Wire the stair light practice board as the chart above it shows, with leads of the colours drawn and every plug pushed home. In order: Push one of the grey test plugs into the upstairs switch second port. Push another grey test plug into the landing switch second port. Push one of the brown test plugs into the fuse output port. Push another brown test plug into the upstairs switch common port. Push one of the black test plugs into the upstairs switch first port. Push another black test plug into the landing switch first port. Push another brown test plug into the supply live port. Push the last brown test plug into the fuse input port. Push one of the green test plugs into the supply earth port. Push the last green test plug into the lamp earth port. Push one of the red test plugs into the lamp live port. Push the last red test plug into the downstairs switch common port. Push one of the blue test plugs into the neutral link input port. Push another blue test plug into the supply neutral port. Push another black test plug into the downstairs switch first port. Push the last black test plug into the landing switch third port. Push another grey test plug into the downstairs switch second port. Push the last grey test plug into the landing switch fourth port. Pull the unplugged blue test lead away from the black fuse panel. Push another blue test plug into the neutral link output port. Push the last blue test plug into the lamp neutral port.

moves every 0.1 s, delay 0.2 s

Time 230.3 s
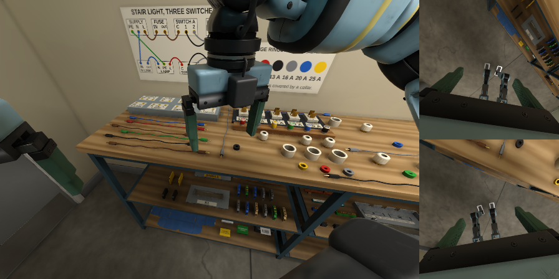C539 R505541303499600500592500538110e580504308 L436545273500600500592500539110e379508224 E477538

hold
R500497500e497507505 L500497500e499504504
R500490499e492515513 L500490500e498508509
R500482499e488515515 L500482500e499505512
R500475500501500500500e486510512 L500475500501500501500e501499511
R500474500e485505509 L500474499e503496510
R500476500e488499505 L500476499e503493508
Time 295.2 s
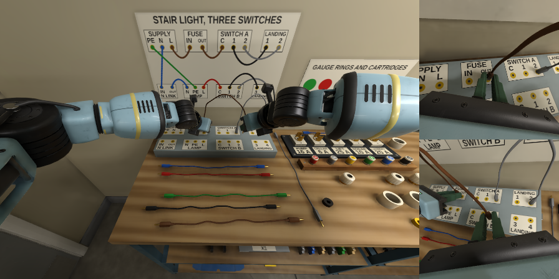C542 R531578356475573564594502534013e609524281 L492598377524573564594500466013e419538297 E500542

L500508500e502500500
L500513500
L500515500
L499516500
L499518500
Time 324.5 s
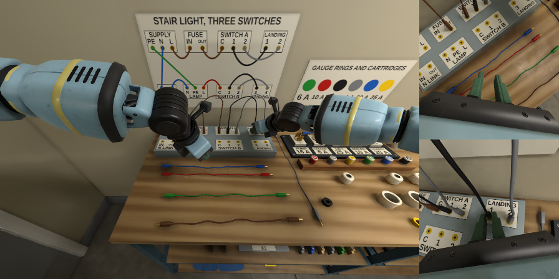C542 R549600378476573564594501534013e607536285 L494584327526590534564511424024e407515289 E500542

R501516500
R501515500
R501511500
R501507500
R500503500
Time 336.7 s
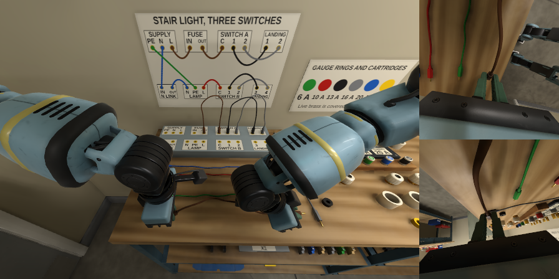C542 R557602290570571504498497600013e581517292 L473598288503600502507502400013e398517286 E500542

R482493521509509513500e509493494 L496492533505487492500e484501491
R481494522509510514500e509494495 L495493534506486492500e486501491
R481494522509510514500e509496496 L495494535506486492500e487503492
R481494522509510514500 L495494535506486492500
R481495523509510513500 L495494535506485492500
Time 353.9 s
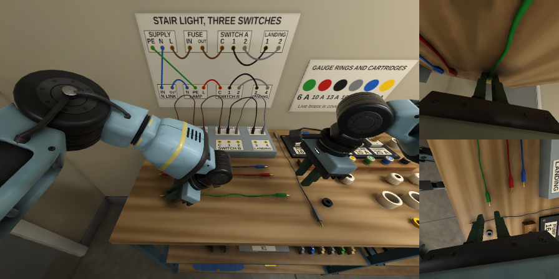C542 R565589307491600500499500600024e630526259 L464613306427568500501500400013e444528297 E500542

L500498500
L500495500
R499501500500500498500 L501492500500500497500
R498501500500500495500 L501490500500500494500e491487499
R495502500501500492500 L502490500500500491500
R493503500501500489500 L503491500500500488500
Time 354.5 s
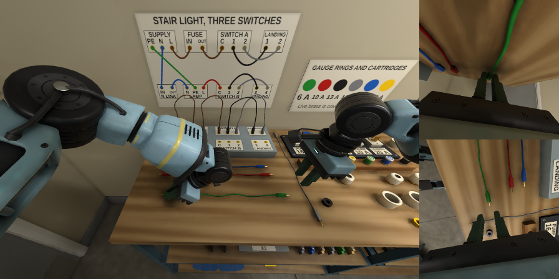C542 R565589307494600500499500600024e629526260 L464609306430571500500500400013e441524296 E500542

R491503500500500486500e478485523 L504493500500500485500
R490503500500500484500 L505495500500500483500
R489504500500500483500 L505495500500500482500
R489504500500500482500 L505495500500500481500
R489503500500499482500 L506495500500500481500
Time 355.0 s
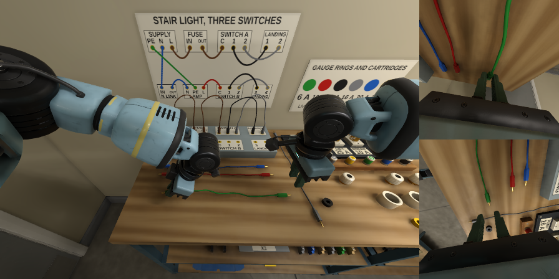C542 R560591307520598500499500600024e616519273 L467606306452588500500500400013e427519295 E500542

R489503500501500482500 L506494500500500482500
R489503500501500483500e458492523 L506494500500500482500e469500491
R489503500500500483500e456494521 L506494500500500482500e468501490
R489502500500500483500 L505495500500500484500e471504491
R489503500500500483500 L504496500500500487500e476505492
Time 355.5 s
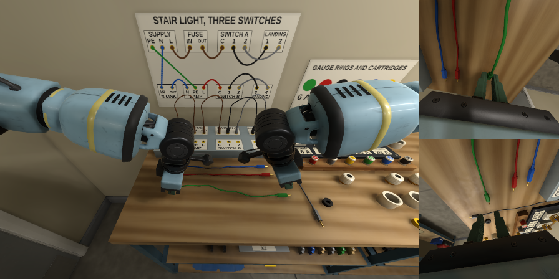C542 R554592307551586501499500600024e594515286 L470603306484599500500500400013e408519291 E500542

R490507500500500485500 L503497500500500491500
R492512499500500487500 L502497500500499494500
R494514500500500491500
R496516500500499494500 L500500500500500499500
R498515500
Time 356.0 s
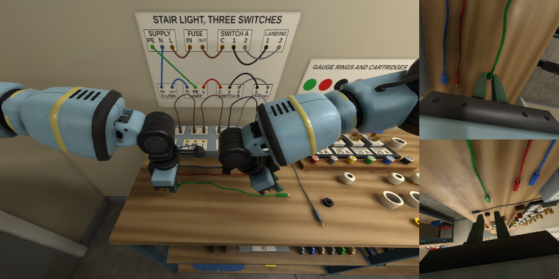C542 R549596306571570501499500600024e575519294 L471600306500600500501500400013e400520288 E500542

R499512500500500499500
R500506500
hold
hold
hold
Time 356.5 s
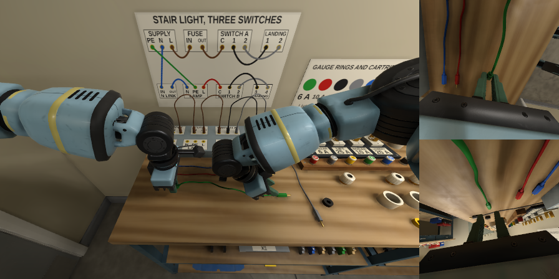C542 R548601306573568501499500600024e572522295 L471600306500600500501500400013e400521288 E500542

hold
R504504500500500500496
R509509500
R514515500
R517518500e509507500
R518517501e510504499
R515514500
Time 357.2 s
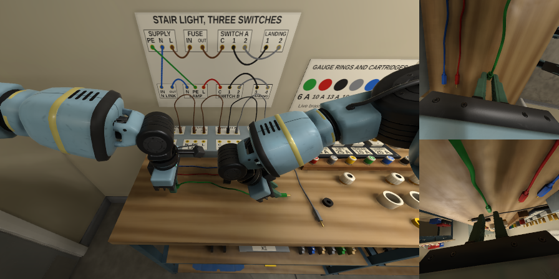C542 R554607306573568501499500600020e575525295 L471601306500600500501500400013e400521288 E500542

R510510500
R506507500 L500501499
R503502500
hold
hold
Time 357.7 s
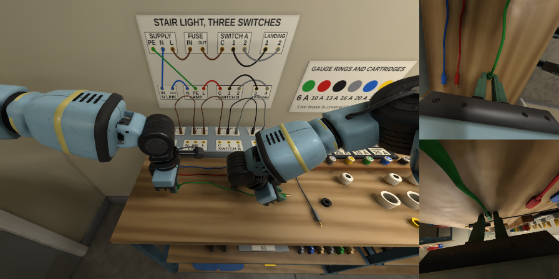C542 R559613307573568501499500600020e578528296 L471602307500600500501500400013e401521289 E500542

R503502500500500500481
hold
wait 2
R501501500
R501498500
R500494500
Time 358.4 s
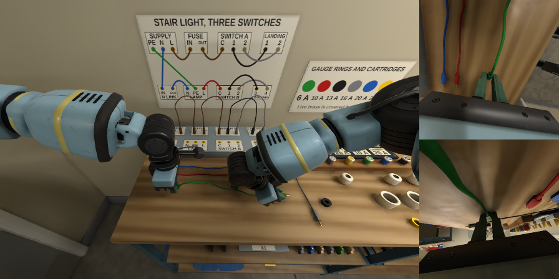C542 R559613307573568501498500600013e579528296 L471602307500600500501500400013e401521288 E500542

R498487501
R496484500
R497486500
R498490500
R499495500
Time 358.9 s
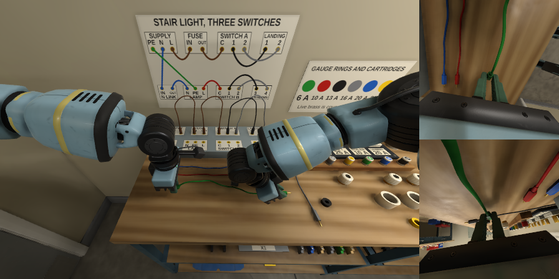C542 R558608307573568501498500600013e579525295 L471602307500600500501500400013e400521288 E500542

hold
hold
R498496501500501501500 L500497501
R495493501501501502500 L500494504501498499500
R490491503503503504500 L499491508502495497500
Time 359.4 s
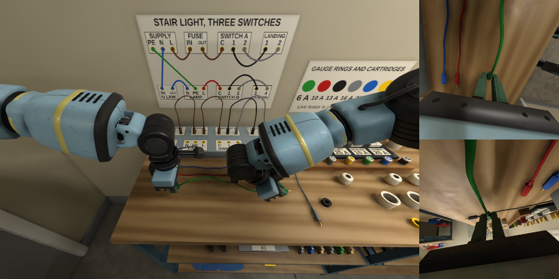C542 R557605307573569501499500600013e579524294 L471602307500600500501500400013e400521288 E500542

R486490505505505506500 L496491512503493496500
R482490508507507509500 L493491517504490494500
R478492509508508512500 L491492522505488493500
R476493510508509513500 L490493525505487492500
R476494511509509513500 L489494525506486492500e484500490
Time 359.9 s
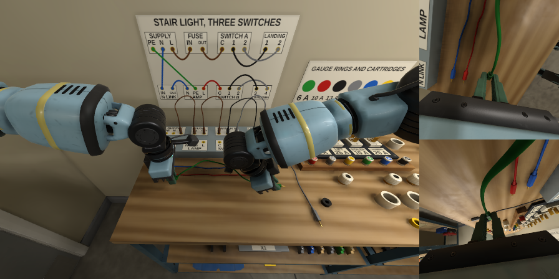C542 R549600310563578502510490599013e580521293 L469597314508599507516506401013e394521285 E500542

R476495511509510513500 L489494525506486492500
R476494511509510514500 L489493526506486492500
R476494510509509514500e501495498 L488494526506485492500
R476493511509509513500e502495498 L488494527506485492500
R475493511509509513500e501498499 L488494526506486492500
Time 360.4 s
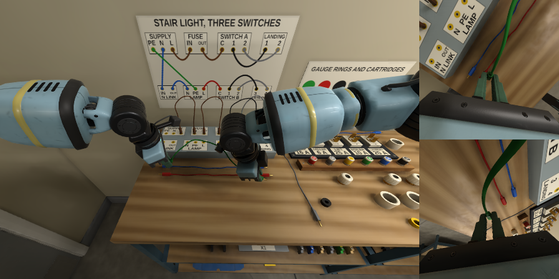C542 R536597316542590506531479593013e582519292 L463594328519596521542511410013e386523280 E500542

R476494512509510513500 L488493526506486492500
R476494512509510514500 L487494526506486492500
R475492512509509514500 L488493527506486492500e492502494
R475493511509509513500 L488494526506485491500e493503495
R476493511509509513500 L487493526507485492500e495502496
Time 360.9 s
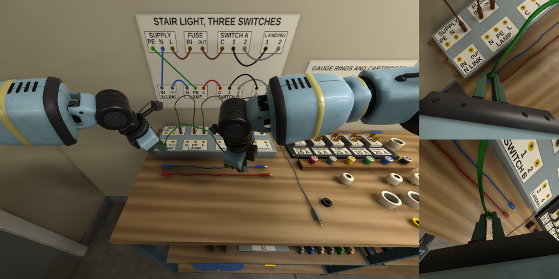C542 R523593322521596516552475581013e582519292 L456590342526589537566512426013e381525277 E500542

R476493512510509513500 L486494526506486492500
R476492512510510514500 L487494526506486492500
R475491512509510514500 L487493527506486492500
R476492512509509513500 L488495526506486492500
R476492513509509513500 L490497526506487493500
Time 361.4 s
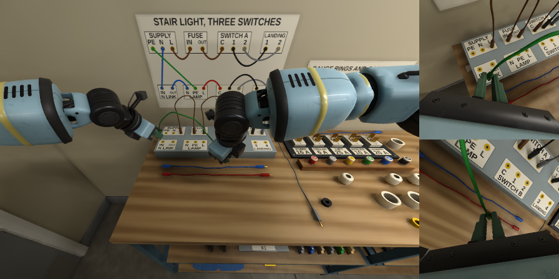C542 R510589329501595531572477566013e581519293 L449586357526580553585507448013e379528275 E500542

R476491512509509514500e495499501 L491500525505489494500
R477491512509509514500 L495505524503492495500
R477491512509509513500 L499508524503494497500
R477492512509509513500 L503514522e514507513
R478490513509509513500 L506515520501499499500e516506514
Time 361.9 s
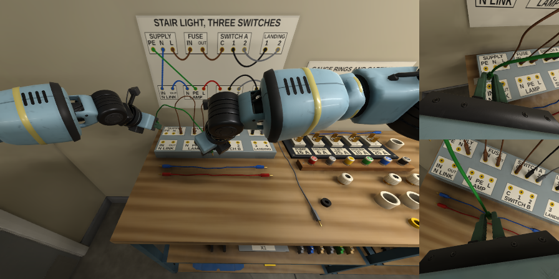C542 R497584336486587548586487549013e578520294 L445588370524573564593501464013e382532279 E500542

R480491511508508512500 L505514516
R483492509507507510500 L504512512
R488495506505505507500 L503509508
R492497504504504505500 L502504504
L500502501
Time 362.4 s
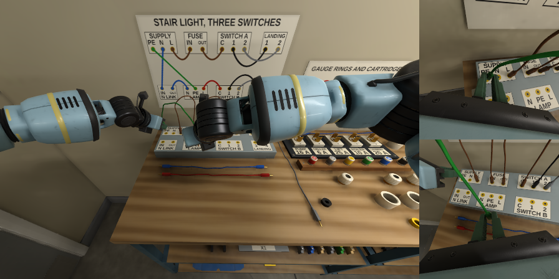C542 R487580341477576561593499536013e574523295 L448595378524572565594501465013e388535284 E500542

hold
hold
L500500500
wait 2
L499502500499499500500
L499503500
L499505500499500500500
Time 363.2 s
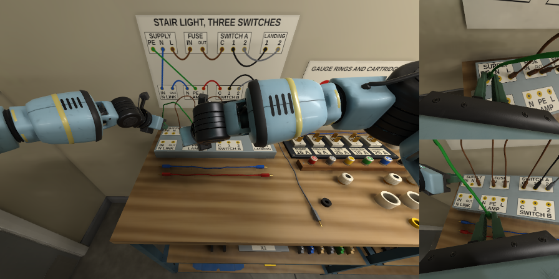C542 R486580341477574563594501534013e574523295 L448595379524573565594501465013e388536284 E500542

L500505500
L500506500
L500505500
L500505500
L500505500
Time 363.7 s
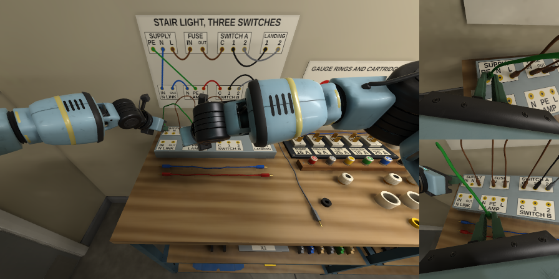C542 R486580341477574563594501534013e574523295 L448598379523573564594500466013e389537285 E500542

hold
R500500501
hold
hold
L500508501
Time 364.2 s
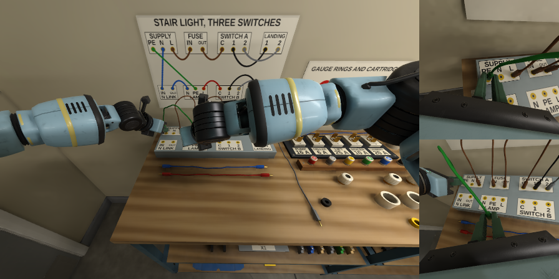C542 R486580342477574563594501534013e574523295 L448599379523573564594500466013e389538285 E500542

L500513501
L500515501
L500516501
L500518501
L500519500
